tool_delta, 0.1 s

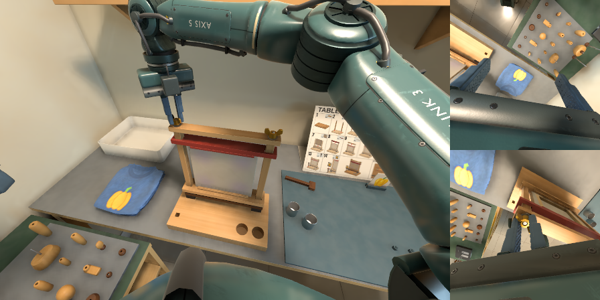R -129 228 387, 0 100 0, 90 0 44, 15. L -340 168 122, 0 100 0, -99 0 -17, 110. Base. Camera 608, 0 66 75, 100 0 0

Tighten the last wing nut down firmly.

R500499499500500556485 L500500500 B500500500
